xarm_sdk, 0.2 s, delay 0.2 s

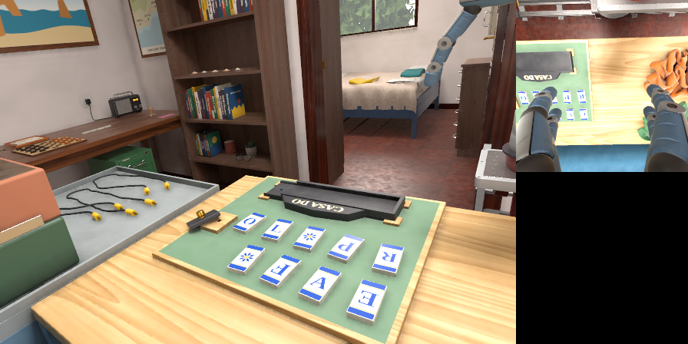R 612 -119 290, 0 0 -100, 0 100 0, 126, tips 18 -74 147, 18 74 147, -18 74 147, -18 -74 147. Base. Camera 1200 -103 369, -73 -58 -36, -58 81 -12
arm.set_servo_cartesian([612.2, -119.5, 290.5, -180.0, 0.0, -180.0])
arm.set_gripper_position(850)
arm.move_thumb(18.4, -73.8, 146.7)
arm.move_index(18.4, 73.6, 146.7)
arm.move_middle(-18.4, 73.6, 146.7)
arm.move_ring(-18.4, -73.6, 146.7)
base.move(0.0, 0.0, 0.0)

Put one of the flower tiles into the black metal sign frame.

base.move(0.0, -12.0, 0.0)
